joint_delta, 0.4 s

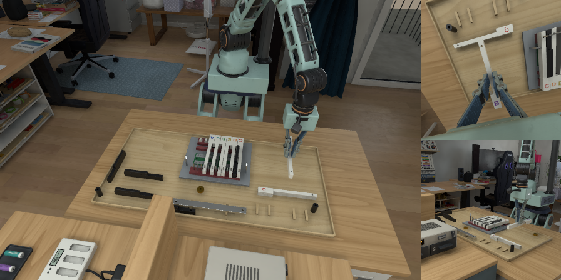R joints -29 32 2 104 -1 43 30, 454 244 118, 1 1 -100, 0 -100 -1, 11. Torso joints 320. Base. Camera 1150 57 779, -73 -10 -68, -14 99 0

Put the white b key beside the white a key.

R627437488615504454365489 B500500500
